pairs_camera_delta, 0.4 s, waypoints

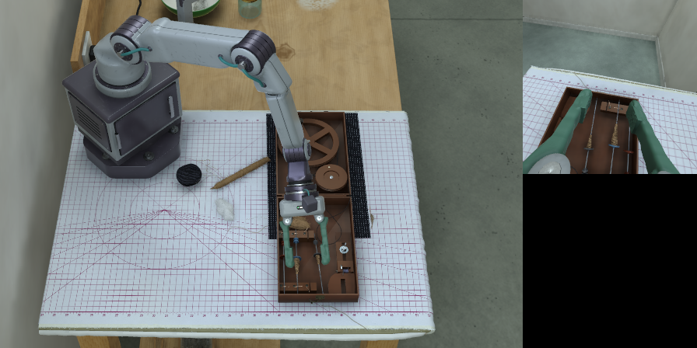R 93 169 1751, 10 99 3, -99 10 12, 55. Camera 1580, 0 -61 -79

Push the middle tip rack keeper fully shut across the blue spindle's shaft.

position x=+3 y=-27 z=+17 grip=+45
